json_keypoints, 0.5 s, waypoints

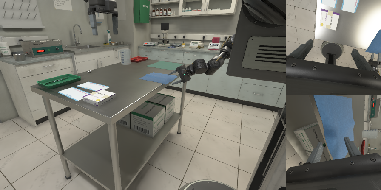R 487 -350 867, 85 0 -53, 53 0 85, 61. L 624 110 1180, 0 0 -100, 0 -100 0, 110. Camera 111 616 1191, 49 -77 -40, -84 -54 0
{"right": {"points": [385.2, -350.1, 930.4, 465.5, -350.0, 832.4, 508.5, -349.9, 901.4]}, "left": {"points": [624.0, 109.9, 1299.5, 623.9, 45.0, 1179.5, 623.8, 175.0, 1179.6]}}

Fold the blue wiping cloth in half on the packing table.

{"right": {"points": [387.3, -349.7, 930.9, 483.8, -349.4, 858.8, 494.4, -349.3, 875.8]}, "left": {"points": [623.4, 110.1, 1299.9, 623.3, 45.0, 1179.9, 623.3, 175.0, 1179.9]}}
